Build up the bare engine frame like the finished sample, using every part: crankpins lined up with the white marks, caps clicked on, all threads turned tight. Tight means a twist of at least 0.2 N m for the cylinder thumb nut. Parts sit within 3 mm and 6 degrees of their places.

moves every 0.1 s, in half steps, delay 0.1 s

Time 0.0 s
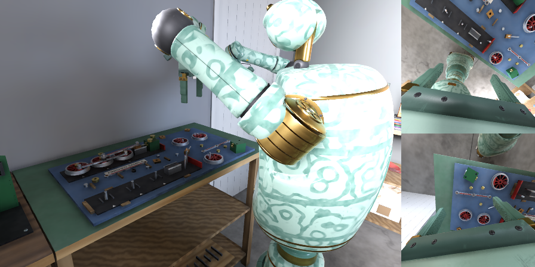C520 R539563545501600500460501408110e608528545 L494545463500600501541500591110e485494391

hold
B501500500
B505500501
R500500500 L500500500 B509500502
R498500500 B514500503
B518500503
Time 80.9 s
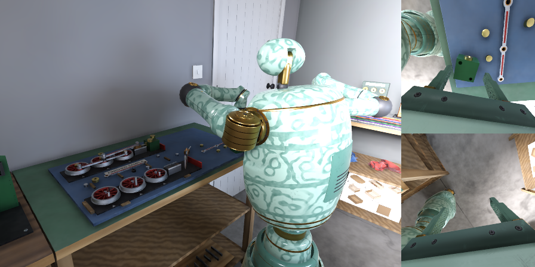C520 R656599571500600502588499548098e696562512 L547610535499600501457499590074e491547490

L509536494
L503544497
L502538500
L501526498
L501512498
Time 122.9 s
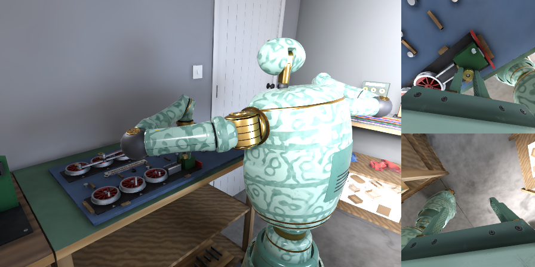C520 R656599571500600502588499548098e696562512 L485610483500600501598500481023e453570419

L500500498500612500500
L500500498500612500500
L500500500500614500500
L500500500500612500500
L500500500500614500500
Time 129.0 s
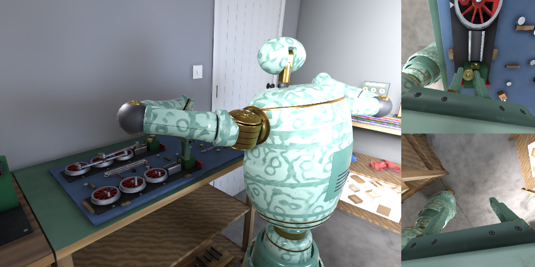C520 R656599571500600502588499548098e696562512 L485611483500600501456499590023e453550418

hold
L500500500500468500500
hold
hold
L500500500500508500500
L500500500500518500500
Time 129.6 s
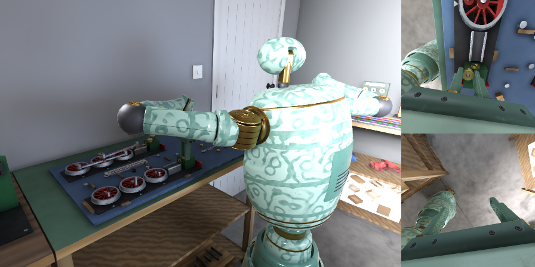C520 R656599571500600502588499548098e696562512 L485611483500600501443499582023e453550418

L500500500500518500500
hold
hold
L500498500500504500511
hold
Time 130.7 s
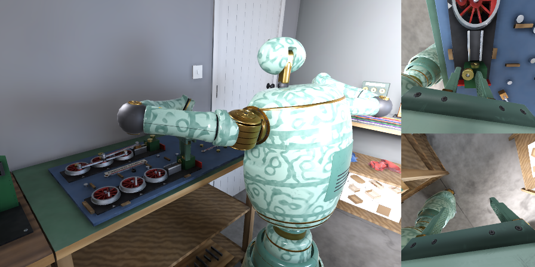C520 R656599571500600502588499548098e696562512 L485611483500600501451499587034e453550418

L500454508500496500500
L501450520500488500500
L501464547500472500500
L499486574500458500500
L499498605500442502500
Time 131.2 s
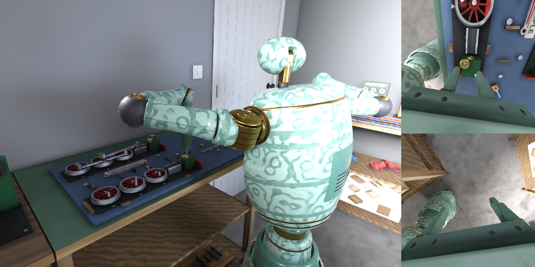C520 R656599571500600502588499548098e696562512 L485600488500600501442499582038e454545422

L500504626500430502500
L500516628502430501500
L501532615502438501500
L500548584502452501500
L499554556502468501500
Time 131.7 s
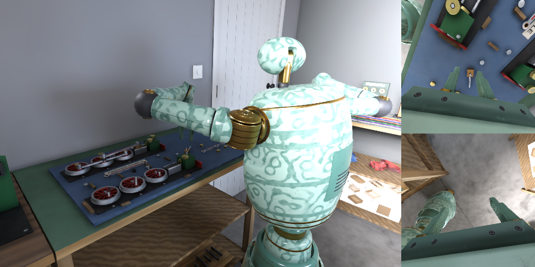C520 R656599571500600502588499548098e696562512 L485603518500600500407500537038e458548450

L499544529502482501500
L498528511
L500514500
hold
L500500500
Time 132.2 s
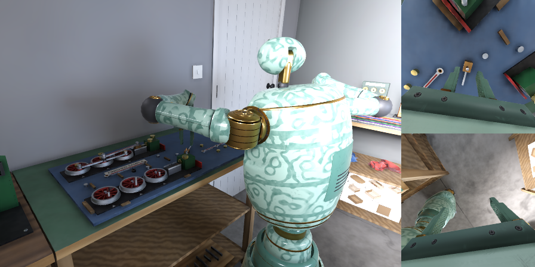C520 R656599571500600502588499548098e696562512 L485613526499600501403499522038e460554457

hold
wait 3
L502508500
L502518500500502498500
L502530500
L500538500
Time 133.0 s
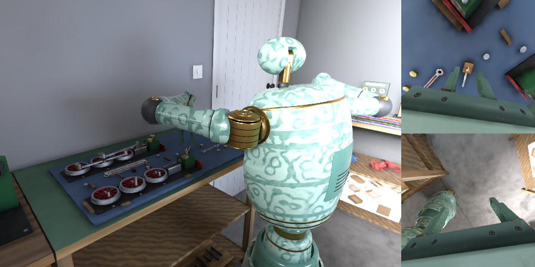C520 R656599571500600502588499548098e696562512 L485615526500600501403500523038e460555457

L502534500
L502524500
hold
hold
L500500500
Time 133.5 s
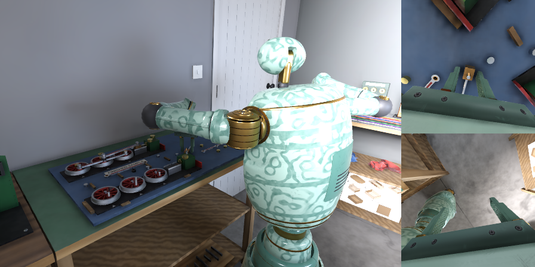C520 R656599571500600502588499548098e696562512 L485622526500600501403500524038e460559458

hold
hold
hold
L500498498500500500462
hold
hold
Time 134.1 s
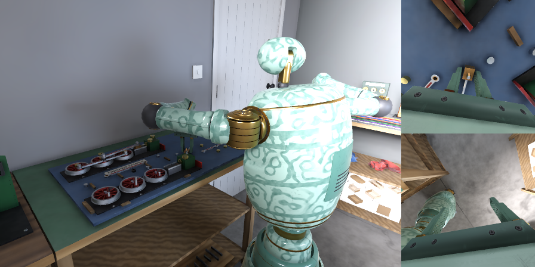C520 R656599571500600502588499548098e696562512 L485622526500600501403500523021e460559458

hold
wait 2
L500486500
L498470499
L494444485500504500500
L490424467500510500500
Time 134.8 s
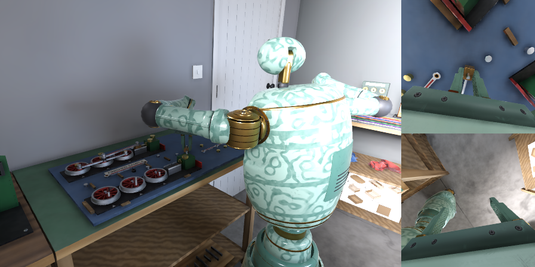C520 R656599571500600502588499548098e696562512 L485618526500600501403500524021e460558458

L482418441500516500500
L474428418500524500500
L466452395500530498500
L461474380500536498500
L459490372498538499500
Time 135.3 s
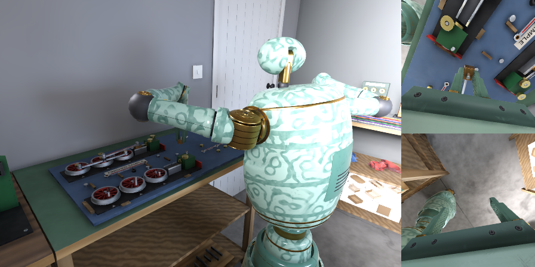C520 R656599571500600502588499548098e696562512 L478601506500600502410499543021e455547439

L459498372498536500500
L461502382498534500500
L467504399498530500500
L475512422498524500500
L483524447498516500500
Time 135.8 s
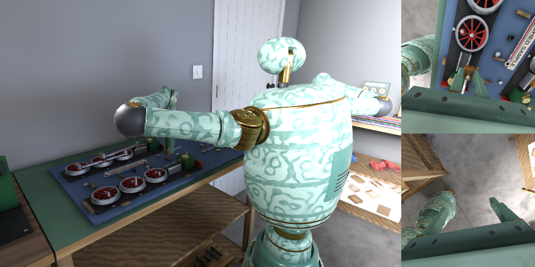C520 R656599571500600502588499548098e696562512 L468601476500600502427499568021e455548406

L491536471500508500500
L497542488
L500536498500502500500
L500522500
L502510500
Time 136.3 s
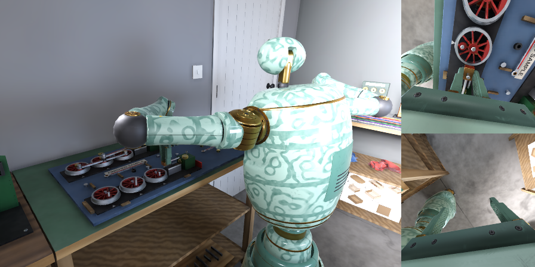C520 R656599571500600502588499548098e696562512 L466611471500600501431499572021e457552398

hold
hold
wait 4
L498502499
L496506499498500500500
L496508501
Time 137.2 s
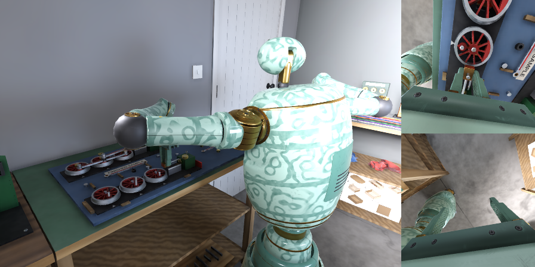C520 R656599571500600502588499548098e696562512 L466612471500600501431499572021e457553398

L498508500
L500508500
L502506500
L502506500
L500508500
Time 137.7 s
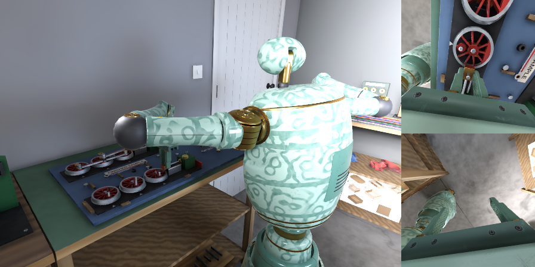C520 R656599571500600502588499548098e696562512 L466614471500600501431499572021e456554399

L502506500
L505502503
L508502506
L508502508
L508502508
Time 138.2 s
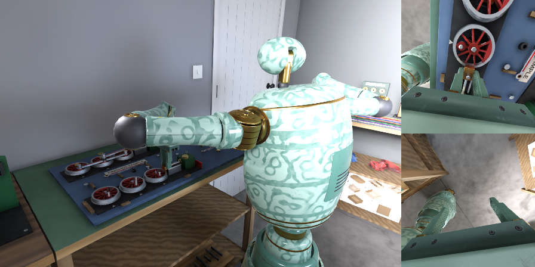C520 R656599571500600502588499548098e696562512 L467615472499600501431499572021e456554400

L508502506
L508502506
L510502506
L510502508
L508502508
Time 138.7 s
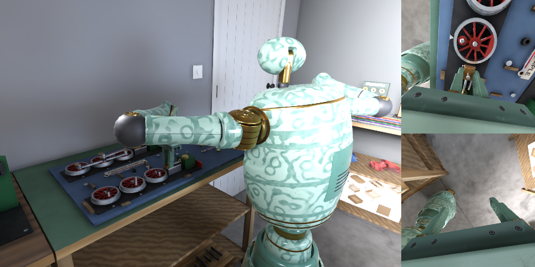C520 R656599571500600502588499548098e696562512 L469615474499600501431499572021e455554402

L508502506
L508502506
L508502506
hold
hold
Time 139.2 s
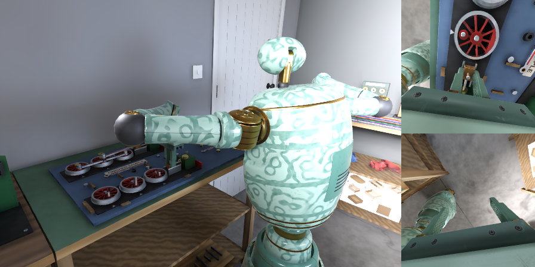C520 R656599571500600502588499548098e696562512 L471615476499600501431499572021e455554405

hold
L500502500500500500511
hold
L502500500
hold
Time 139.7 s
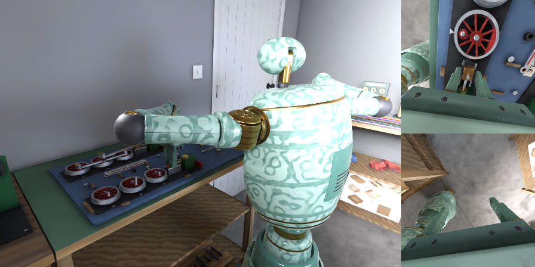C520 R656599571500600502588499548098e696562512 L470615476499600500431499572032e454554405

hold
hold
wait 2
L500484498
L500468500
L500454502
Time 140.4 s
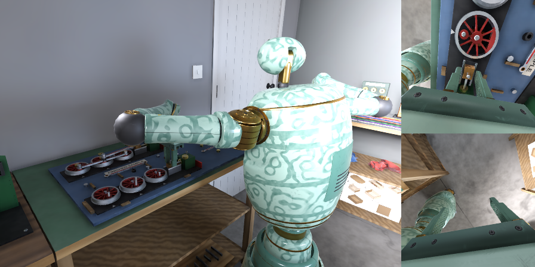C520 R656599571500600502588499548098e696562512 L471613476499600501431499572032e455553405

L505448505500500500494
L515462521e498472525
L528482540e494476553
L545494567500498500500e489488583
L560498588e494490612
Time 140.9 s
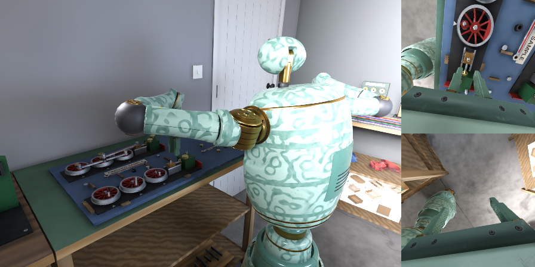C520 R656599571500600502588499548098e696561512 L475604482499600501431499572026e454547410

L571500606500498500500e501496633
L577498615e516494644
L582502616
L578498617502498501500
L580500617
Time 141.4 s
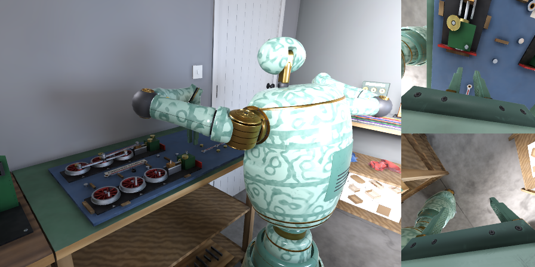C520 R656599571500600502588499548098e696562512 L495604511499600500430500571026e457545445

L579504615
L571518606502498500500
L562532594
L546546571
L529550544
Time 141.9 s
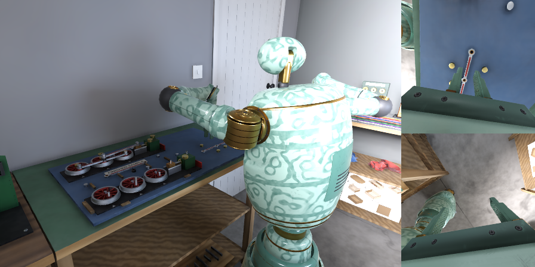C520 R656599571500600502588499548098e696562512 L513609538499600500429500570026e473548475

L514544523
L504530507
L500512500
hold
hold
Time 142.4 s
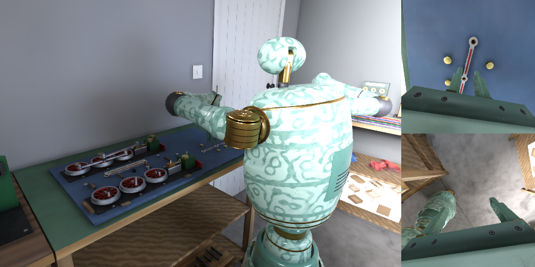C520 R656599571500600502588499548098e696562512 L516617542500600500429499570026e478554481

L500500500
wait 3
L502504500
L504512499
L506524499
L506530499502500500500
L504526499
